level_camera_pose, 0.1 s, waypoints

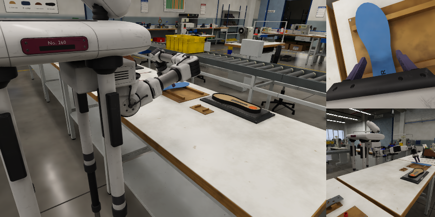R 52 419 1404, 40 88 27, 56 0 -83, 80. Base. Camera 1320, 1 39 92, 100 -2 0
R513605601540588527556500417080 B500500500

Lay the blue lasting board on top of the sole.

R513608601539588527557500418040
